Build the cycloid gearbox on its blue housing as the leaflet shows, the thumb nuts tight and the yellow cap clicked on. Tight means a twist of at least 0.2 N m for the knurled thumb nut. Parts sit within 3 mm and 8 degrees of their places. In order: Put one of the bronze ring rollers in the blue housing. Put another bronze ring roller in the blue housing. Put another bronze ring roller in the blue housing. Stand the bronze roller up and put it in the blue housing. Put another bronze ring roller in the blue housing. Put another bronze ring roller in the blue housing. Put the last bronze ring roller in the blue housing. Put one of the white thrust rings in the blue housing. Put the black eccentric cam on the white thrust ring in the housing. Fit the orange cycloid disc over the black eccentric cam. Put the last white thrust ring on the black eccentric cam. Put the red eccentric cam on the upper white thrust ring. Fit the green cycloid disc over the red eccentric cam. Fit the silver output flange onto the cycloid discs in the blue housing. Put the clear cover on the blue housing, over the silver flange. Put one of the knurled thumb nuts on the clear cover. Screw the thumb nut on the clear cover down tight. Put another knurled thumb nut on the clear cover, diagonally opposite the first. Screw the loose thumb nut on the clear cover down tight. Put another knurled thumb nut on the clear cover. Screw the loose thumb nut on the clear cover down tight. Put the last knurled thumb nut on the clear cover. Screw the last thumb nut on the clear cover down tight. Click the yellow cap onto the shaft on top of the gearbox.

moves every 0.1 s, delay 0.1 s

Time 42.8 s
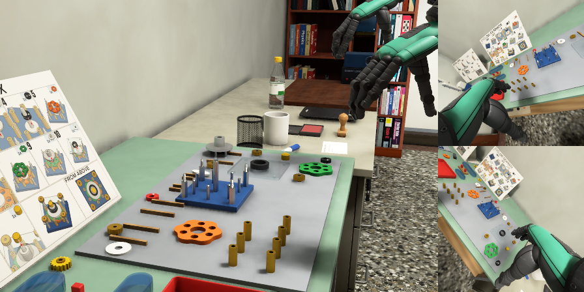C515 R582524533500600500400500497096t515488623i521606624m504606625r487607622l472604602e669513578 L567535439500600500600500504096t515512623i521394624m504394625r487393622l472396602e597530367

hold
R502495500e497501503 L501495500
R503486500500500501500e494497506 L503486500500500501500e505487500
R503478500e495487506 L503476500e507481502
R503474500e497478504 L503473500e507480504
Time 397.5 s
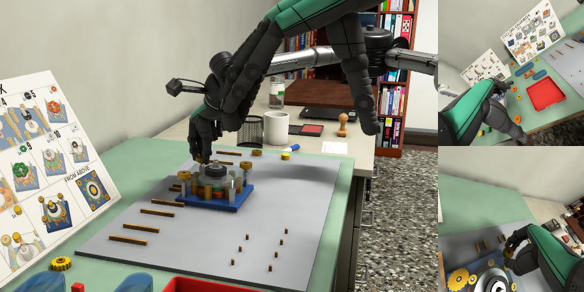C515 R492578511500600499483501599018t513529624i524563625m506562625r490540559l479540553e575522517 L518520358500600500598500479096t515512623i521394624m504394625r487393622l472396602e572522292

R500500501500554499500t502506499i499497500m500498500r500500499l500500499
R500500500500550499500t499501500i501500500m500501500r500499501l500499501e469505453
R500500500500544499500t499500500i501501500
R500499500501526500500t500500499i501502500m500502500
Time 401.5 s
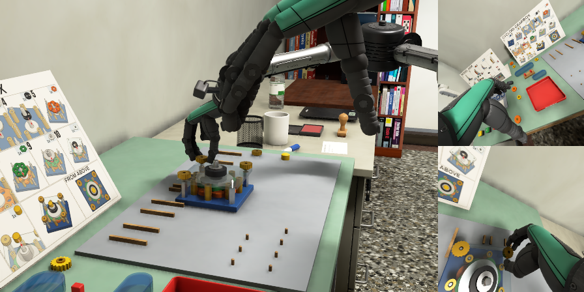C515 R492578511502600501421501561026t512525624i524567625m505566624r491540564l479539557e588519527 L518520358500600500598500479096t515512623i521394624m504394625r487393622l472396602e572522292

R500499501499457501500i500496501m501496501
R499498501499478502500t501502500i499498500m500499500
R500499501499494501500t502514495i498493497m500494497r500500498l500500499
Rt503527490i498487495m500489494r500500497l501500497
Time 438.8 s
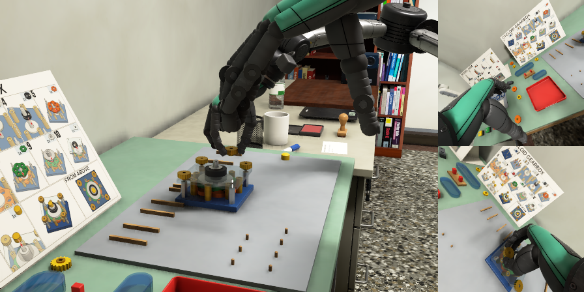C515 R507565478502600500400502497019t515529624i524562625m506564625r490542556l478542551e599510531 L518520358500600500598500479096t515512623i521394624m504394625r487393622l472396602e572522292

R501518500
R500509500
hold
hold
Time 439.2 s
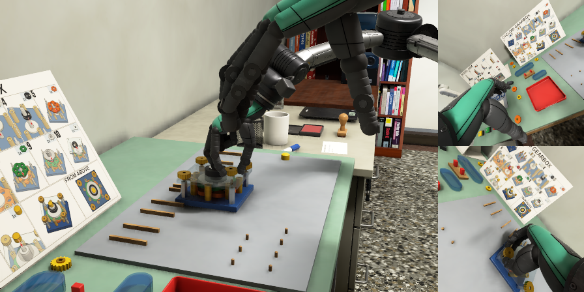C515 R507573478501600500400501497019t515529624i524562625m506564625r490542556l478542551e598513531 L518520358500600500598500479096t515512623i521394624m504394625r487393622l472396602e572522292

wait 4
R501500501
R503502502
R503504502499500501500
R502504501
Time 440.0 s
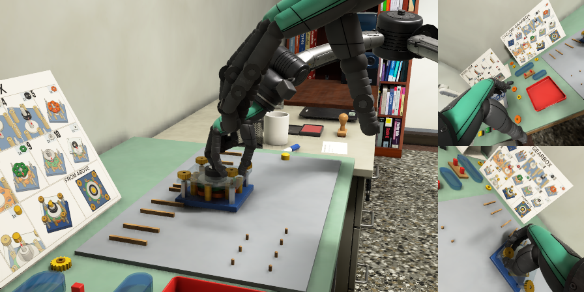C515 R507574479501600500400501497019t515529624i524562625m506564625r490542556l478542551e598513531 L518520358500600500598500479096t515512623i521394624m504394625r487393622l472396602e572522292

R501504500
R500504500
R500504500
R500504500
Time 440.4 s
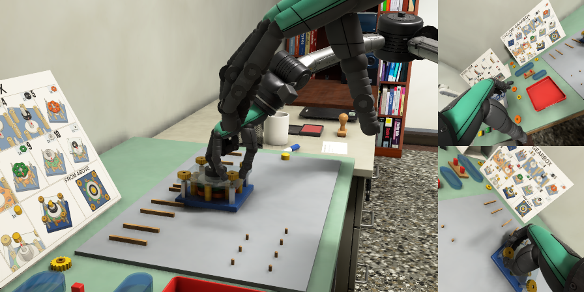C515 R507576479500600499400500497019t515529624i524562625m506564625r490542556l478542551e599514532 L518520358500600500598500479096t515512623i521394624m504394625r487393622l472396602e572522292

R500504500
R500504500
R500503501
hold
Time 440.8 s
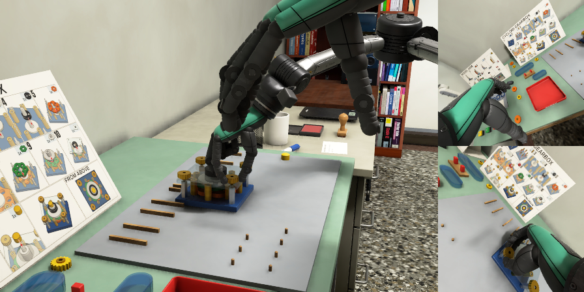C515 R507577479500600499400500497019t515529624i524562625m506564625r490542556l478542551e599515532 L518520358500600500598500479096t515512623i521394624m504394625r487393622l472396602e572522292

R500500500
hold
Ri498491497r500501500
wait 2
R500500501
R501500501500503500500t502518494i498490496m500492497
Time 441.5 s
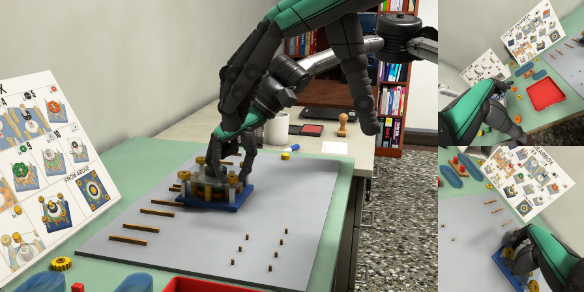C515 R507577479500600499400500497019t515529624i524562625m506563625r490543556l478542551e598515532 L518520358500600500598500479096t515512623i521394624m504394625r487393622l472396602e572522292

R501500502500519499500t503521493i498489496m500491497
R501501502501536499500i498488496
R501501502501544500500t503522492i497487495m500490496
R501501501501545500500i497486495m500490496e470490479
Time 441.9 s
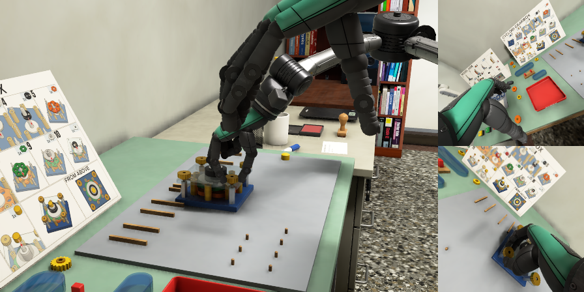C515 R507577479501600499403501523018t516530624i524563625m506563625r490543556l478542551e595514530 L518520358500600500598500479096t515512623i521394624m504394625r487393622l472396602e572522292

R501501501500545500500
R501500501500545499500t501522492
R501500501500545499500
R501501501501545499500t501521493i498487496m500492497
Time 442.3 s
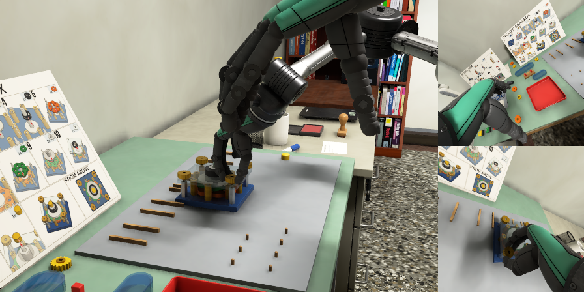C515 R508577479500600498437502578018t516530624i524563625m506562624r490543556l478542551e582511521 L518520358500600500598500479096t515512623i521394624m504394625r487393622l472396602e572522292

R501500501501545499500t501520493i498488496m500493497e474501471
R501501501500545499500t500519494e477493468
R501501501500545499500i498490497m500494498e481486466
R501501501500545500500t500514497i498493498m500496499e484490469
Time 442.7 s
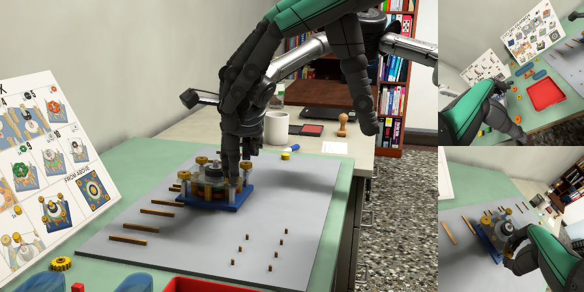C515 R507578479500600499499501600018t516529624i524562625m506562624r490543556l478542551e570510508 L518520358500600500598500479096t515512623i521394624m504394625r487393622l472396602e572522292

R501500501500545500500t501505499i499498500m500499500e486499474
R501500501500542500500t501500500i500501500m500501500
R501501501499527500500t502500500i500502500
R501501501499510500500t502499500i500503500m500502500
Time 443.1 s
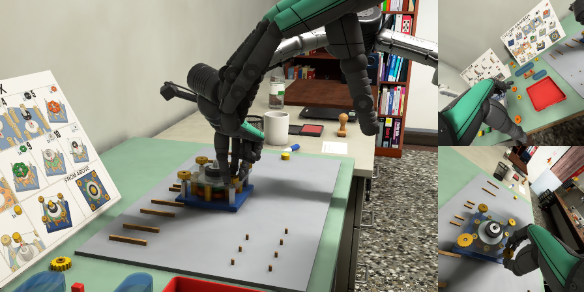C515 R507577479500600500559500580020t514527624i524562625m506563625r490543556l478542551e564509497 L518520358500600500598500479096t515512623i521394624m504394625r487393622l472396602e572522292

Rt502499500i500503500m500503500
Rt501498499i500503500m500504500
R500500500500500500500
R500500500500496500500
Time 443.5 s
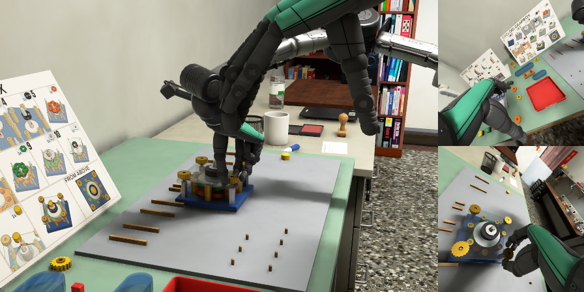C515 R508578479500600499566501575026t516524624i524565625m506566625r490543556l478542551e563510497 L518520358500600500598500479096t515512623i521394624m504394625r487393622l472396602e572522292

R500500500500477500500
R500499500500457500500t500501500i500502500r500498503l500499503
R501499500500446500500m500501500r500497504
R501499500500444500500i500502500r500498506l501498506e523484527
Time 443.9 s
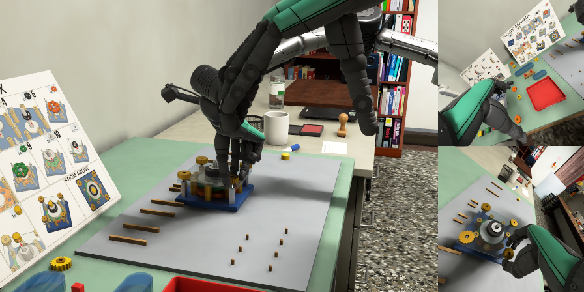C515 R508578479500600499539501592028t516524624i524567625m506567625r490543557l478542551e566508500 L518520358500600500598500479096t515512623i521394624m504394625r487393622l472396602e572522292

R500499500500444500500
R500499500500444500500r500500504l500500503
R500500500500444500500l500500502e534496535
R501500500499444500500r500500502
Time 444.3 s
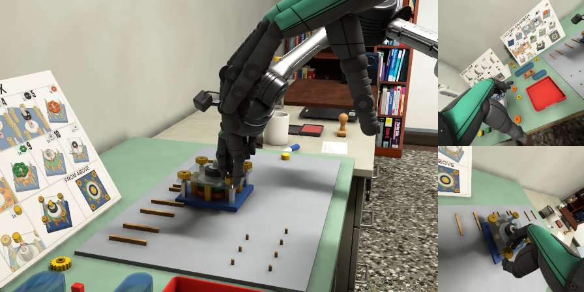C515 R508578479501600499458501591029t516524624i524568625m506568625r490540563l479540557e577503512 L518520358500600500598500479096t515512623i521394624m504394625r487393622l472396602e572522292

R501499500499444500500t499500500r500500502
R501499501499445501500t499501500i500498500m500498500r500500502l500499502
R500499502499449501500t499503500i500496500m500496500e533512524
R500500502499453500500t500503500i500496500
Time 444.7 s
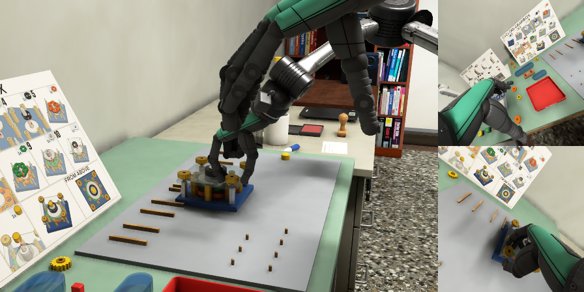C515 R508578479502600500405502531029t515525624i524568625m506568625r490540565l479540559e593506526 L518520358500600500598500479096t515512623i521394624m504394625r487393622l472396602e572522292

R499500501499465500500t500503501i499500500m500501501
R499500500499483501500t500502501m500502500
Rt500503501
Rt500503499i500497499m500497499
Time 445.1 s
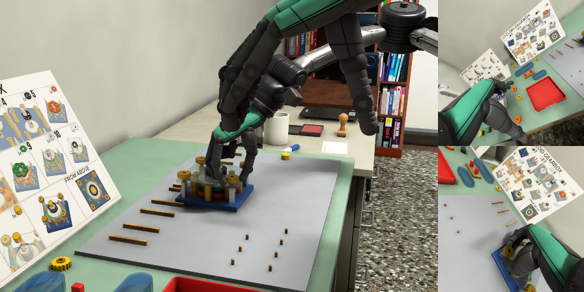C515 R508578479501600500402501481025t515528624i524568626m506567625r490540566l478539560e600509531 L518520359500600500598500479096t515512623i521394624m504394625r487393622l472396602e572522292

Rt501516495i499490498m500490497r500500498l501501498
R500500501500511499500t503531487i498482495m499483494r500500497e496503499
R501500500500529499500t504534484i498481493m499483492l501500497e490510499
R501500500500543500500t504533485i498481493m499484493r500500497l501500497
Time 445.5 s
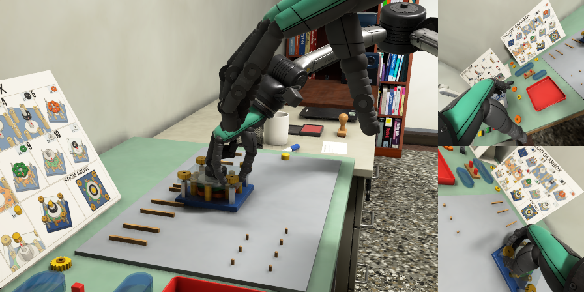C515 R508578479501600500400501492018t515532624i524566625m506563624r490540564l479540558e598511531 L518520358500600500598500479096t515512623i521394624m504394625r487393622l472396602e572522292

R500500500500550501500t505533484i497480493r500500497
R499499500500553500500t505532485r500500497l500500498
R499499501500554500500t504530487i496483494m500487494r500500497l500500498e463489469
R499500501501554500500t503526490i497485496m501489496l500500498
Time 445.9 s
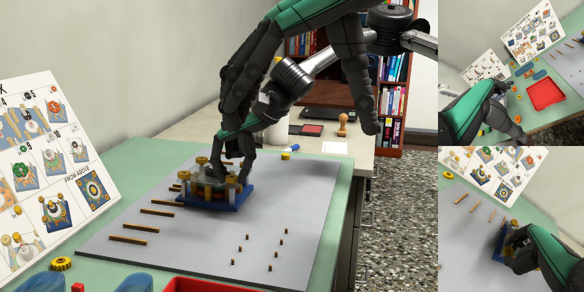C515 R508578479501600498415502553017t515532624i524565625m505562624r490540561l479540555e589510525 L518520358500600500598500479096t515512623i521394624m504394625r487393622l472396602e572522292

R500500501501554499500t503523491i498487496m501492497r500501497l500501498e464492463
R500500501500554499500t503520493i499489497m501494498l500501498
R499500502500554499500t503517494i499491497m500495498l500501498
R500500502500554499500t502511497i499495499m500497499l500500499e475503466
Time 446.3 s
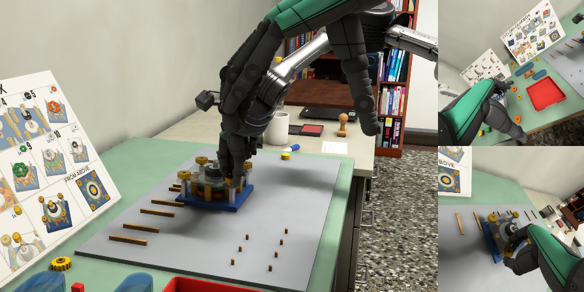C515 R508578479500600498477502597018t514530624i524564625m506562624r490541558l479540553e574507511 L518520358500600500598500479096t515512623i521394624m504394625r487393622l472396602e572522292

R500500502500554499500t501503500i499500500m500499500r500500501l500500501e479498465
R500499502500548500500t501501500i500502500m500501500
R500500501500527500500t501501500i500503500m500502500
R500500501500501499500t502500499i500504500m500502499
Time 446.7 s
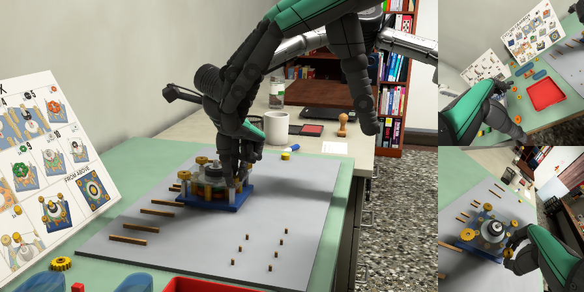C515 R508578479500600499550501586021t513527625i523564625m507562625r491541558l478541553e565508499 L518520358500600500598500479096t515512623i521394624m504394625r487393622l472396602e572522292

R500500502499474500500t502500499i500504500m500503500
R500500501499456500500t502498499i500503500m500503500
R500500500500448500500t502499499i500501500e520484524
R501500500500447500500
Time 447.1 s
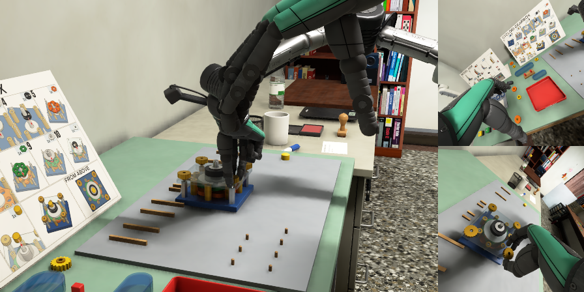C515 R508578479500600499525501597027t514525624i523569625m507565624r491541559l478541553e568506502 L518520358500600500598500479096t515512623i521394624m504394625r487393622l472396602e572522292

R501499500500447500500t501500500m500501500
R501500500500447500500
R500500500499447500500t500500501m500501501r500500502l500500502
R500500500499446500500m500501501l500500503
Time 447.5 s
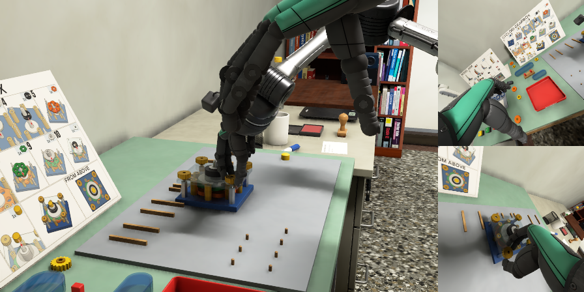C515 R508578479501600499449501586029t515524623i523569625m507567624r491541559l478541553e579503514 L518520358500600500598500479096t515512623i521394624m504394625r487393622l472396602e572521292

R500499500500446500500m500501501l500500503
R501499500500448500500t500503500i500497500m500497500r499499506l501499505
R501500501499450500500t500505500i500496500m500495500
R500500501498454501500m500495500
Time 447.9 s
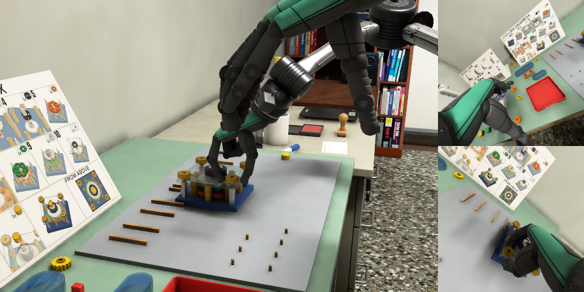C515 R508578479502600500403502525028t515525624i523568625m507568625r490541562l478540557e594507527 L518520358500600500598500479096t515512623i521394624m504394625r487393622l472396602e572521292

R499499500498471501500t500504500i500501500m500501500
R500499500499489501500i500498499m500498499
Rt501515496i499492498m499492497r500501498l500500498
Rt502521493i499488497m499487495r500500497
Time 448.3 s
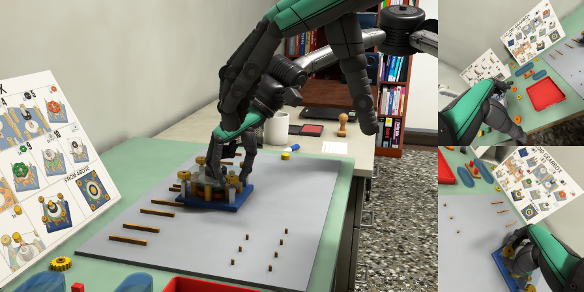C515 R508578479500600500402500481022t515529624i524568625m506565625r490540566l479539560e600511532 L518520359500600500598500479096t515512623i521394624m504394625r487393622l472396602e572521292

R500500500499502500500t502519493l501500497
R500500500499518499500t502521492i498488497r500500497e494505499
R500500500500537499500t502522492m500489495r500500497l501501498e485508496
R500500500500548500500t502522492i498488496l500500498
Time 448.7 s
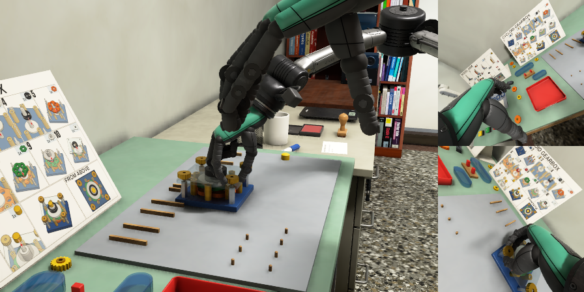C515 R508578479501600499400501491018t516531624i524566625m506563625r490540563l479540557e599511531 L518520359500600500598500479096t515512623i521394624m504394625r487393622l472396602e572521292

R500500500501552500500t502524491i498487496m500488495r500500497l500500498
R500499500501554500500t503525490i498487496l500500498
R500500500501555500500i498488496r500501497l500501498e460491467
R499500501501555499500t503523491i498489497m500490496l500501498e462489463
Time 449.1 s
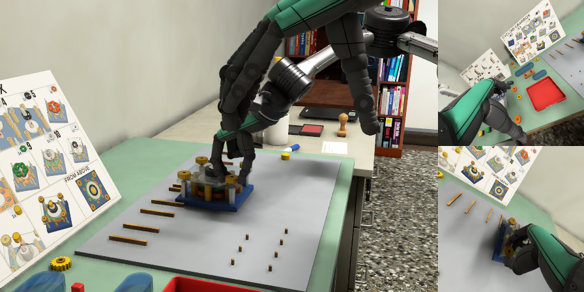C515 R508578479501600498420502560018t515531624i524565625m506562625r490540560l479540554e587511524 L518520358500600500598500479096t515512623i521394624m504394625r487393622l472396602e571523292

R499500501501555499500t502521492i498490497m500491496r500501498l500501498
R499500501501554500500t502520492i498491497m500492496r500501498l500501498
R500500502500554500500t502518494i498493498m499493497r500501499e474501466
R500500502500554499500t502509498i499497499m500497499l501500500e477495463
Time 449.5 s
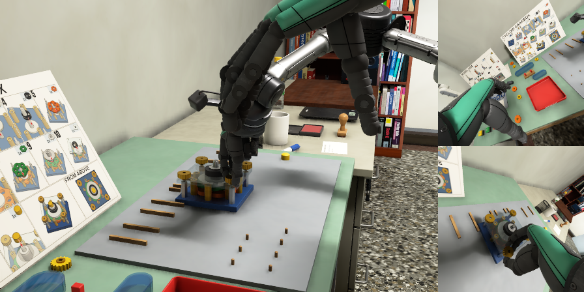C515 R508578479500600498487502599018t514530624i524564625m506562624r490541557l478541552e572509510 L518520358500600500598500479096t515512623i521394624m504394625r487393622l472396602e572522292

R500499502501554499500t501500500i500501500m500500501r500499501l500499501e481498466
R500499502501538499500t501500500i501502500m501502500r500499501
Rt501500500i500503500m500502500
R500500502499488500500t502500500i500503501m500503500
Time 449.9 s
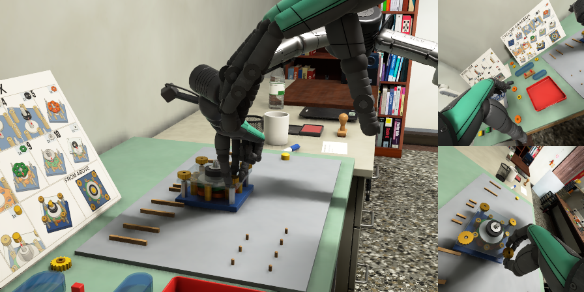C515 R508578479500600499554500584022t513527624i524565625m506562625r490541557l478541552e564509498 L518520358500600500598500479096t515512623i521394624m504394625r487393622l472396602e572522292

R500499501500464500500t502499500i500503500m500503500
R501499500500450500500i500501500
R501500500500447500500t501500499
R501500501500447500500
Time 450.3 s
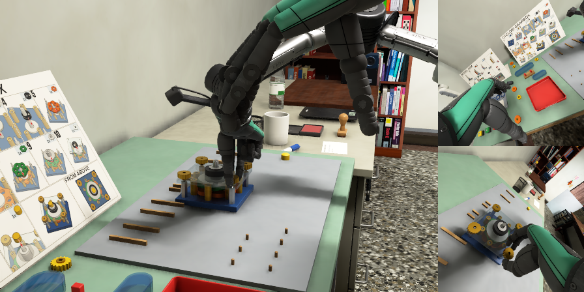C515 R507578479501600499515501599027t515525624i524568625m506566625r490540558l478541552e568506503 L518520358500600500598500479096t515512623i521394624m504394625r487393622l472396602e572522292

R501499500500447500500
R500499500499447500500t499500500
R500499500499447501500m500501500r500500501
R501500500500447501500m500502500r500500502l501500502
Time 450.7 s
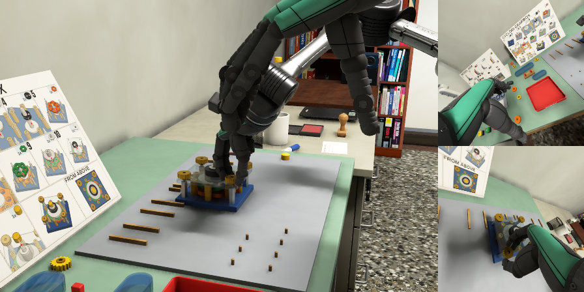C515 R508578479502600499441502581027t515525624i524568625m507566625r490540558l478541552e581503516 L518520358500600500598500479096t515512623i521394624m504394625r487393622l472396602e572522292

R501500500500447500500i500501501m500500501r500500508l501499506
R500499501499449500500t500504501i500497501m500496501r500500508l501498507e533512524
R500499501499452500500
R499499501499462501500i500494500
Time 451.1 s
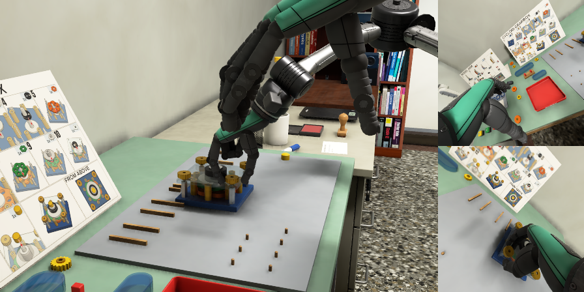C515 R508578479502600500401502516027t515525624i524568626m507566625r490540564l479539558e595508528 L518520358500600500598500479096t515512623i521394624m504394625r487393622l472396602e572522292

R499499500499480501500t501502499i499497499m500498499
Rt501510497i499493498m500494498r500500498l500501498
Rt502518494i498490497m499491496r500500497l501500497
R501499500499500500500t502524492i498486496m499488495
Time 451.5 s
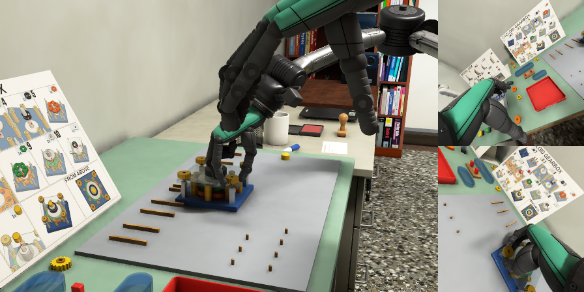C515 R507578479501600500402501481021t515529624i524566626m506563625r490540566l479539559e599511531 L518520359500600500598500479096t515512623i521394624m504394625r487393622l472396602e572522292

Rt503525490i498485495m499488494r500500497l501501497
Rt504525491i498484495m500488495r500500497l501500497
R501499499500509500500t504522492i498485495m500489495
R501500499500528500500t503520493i497486495m500490496r500500497l500500498e490507498
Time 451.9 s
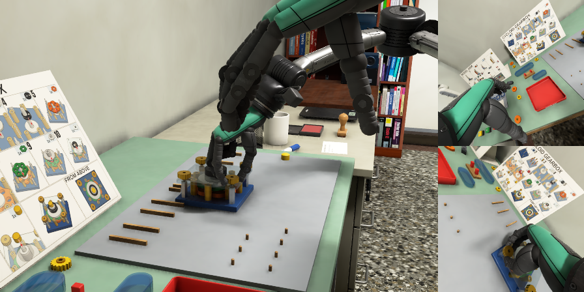C515 R508578480501600500402500481017t514532623i524565626m505561625r490540562l479540556e600511532 L518520359500600500598500479096t515512623i521394624m504394625r487393622l472396602e572522292

R501500499500544499500t503517495i497488497m500492497l500500498
R501500499500551500500t504515496i498490497m500493498r500501497
R500499499500553500500t504514496m500494498l500501498
R500500499500555500500t503512496i499491497m500495498r499501498
